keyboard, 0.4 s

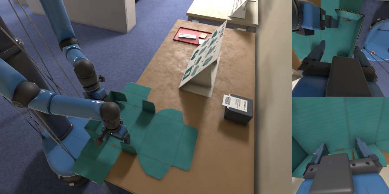R -133 732 370, 0 100 0, 92 0 -39, 94. L -205 655 473, 21 93 -31, -87 32 37, 94. Base. Camera 1547, 0 75 66, 100 0 0

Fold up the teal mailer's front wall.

L> d3 f38 w2 i2 j5 x1
